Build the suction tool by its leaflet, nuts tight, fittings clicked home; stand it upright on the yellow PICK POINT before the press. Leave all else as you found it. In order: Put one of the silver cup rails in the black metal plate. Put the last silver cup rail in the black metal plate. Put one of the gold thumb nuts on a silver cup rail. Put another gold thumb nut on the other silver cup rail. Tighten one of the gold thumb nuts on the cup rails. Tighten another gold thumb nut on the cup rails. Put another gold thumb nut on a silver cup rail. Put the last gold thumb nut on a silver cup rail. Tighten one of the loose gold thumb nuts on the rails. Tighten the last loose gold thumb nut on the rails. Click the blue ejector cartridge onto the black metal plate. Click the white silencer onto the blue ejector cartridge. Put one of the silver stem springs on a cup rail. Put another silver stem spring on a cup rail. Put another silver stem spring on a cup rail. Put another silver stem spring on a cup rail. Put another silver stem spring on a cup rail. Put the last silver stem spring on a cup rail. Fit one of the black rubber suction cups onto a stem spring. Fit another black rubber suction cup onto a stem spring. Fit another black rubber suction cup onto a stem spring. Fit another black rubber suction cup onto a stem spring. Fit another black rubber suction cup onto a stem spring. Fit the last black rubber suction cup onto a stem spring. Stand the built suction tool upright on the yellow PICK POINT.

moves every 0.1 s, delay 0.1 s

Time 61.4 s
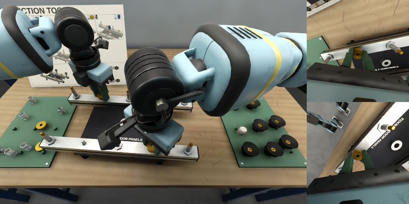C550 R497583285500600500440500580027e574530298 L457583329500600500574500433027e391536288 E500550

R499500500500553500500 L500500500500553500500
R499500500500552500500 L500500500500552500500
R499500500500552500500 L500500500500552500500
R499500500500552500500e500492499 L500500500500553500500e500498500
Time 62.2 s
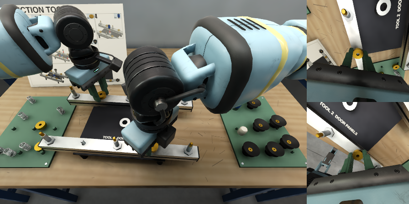C550 R497583284501600500573500568027e574524297 L457583329500600500440500420027e391536288 E500550

R499500501500553500500 L500500500500552500500
R500500501500553500500 L500500500500552500500
R500500501500552501500 L499500500500553500500e500500500
R500500501500553500500 L499500500500553500500
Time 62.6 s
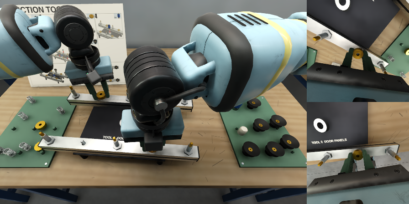C550 R497583284500600499600500496027e574521297 L457583329500600500401500486027e392536288 E500550

R500500501500553500500e499491498 L499500500500552500500
R500500501500552500500 L499500500500553500500
R500500501500549500500 L499500500500550500500
R500500501500531500500 L499500500500531500500
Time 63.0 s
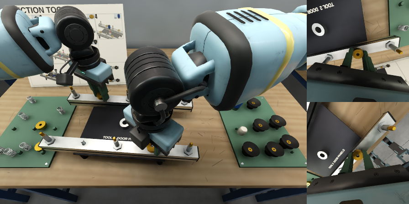C550 R497583285500600499562499421027e574517296 L457583329500600500425500567027e392537288 E500550

R500500501500511500500
hold
L499500500500500500500
hold
R500500501500500500511 L499500500500500500511
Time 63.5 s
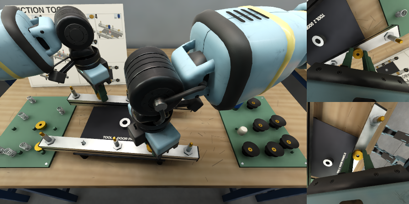C550 R497583285500600499554499416027e574516296 L457583329500600500432500573027e392537288 E500550

hold
hold
hold
R500500499500496500500 L501500500500496500500e500496500
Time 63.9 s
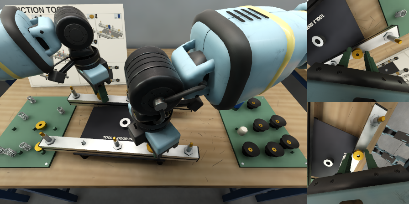C550 R497583285500600499553499415038e574516296 L457583329500600500432500573038e392537288 E500550

R500500500500478500500e500500500 L500500500500478500500e500496500
R500500500500459500500 L500500500500458500500
R500500500500449500500 L500500500500449500500
R500500500500447500500 L500500500500448500500e500498500
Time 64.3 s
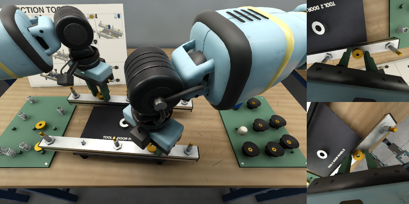C550 R497583285500600499583499444038e574517296 L457583329500600500408500539038e392536288 E500550

R500500500500448500500 L500500500500448500500
R500500500500448500500 L500500500500447500500
R500500500500447501500 L500500500500447500500
R500500500501447501500e501505501 L500500500500448500500e500497500
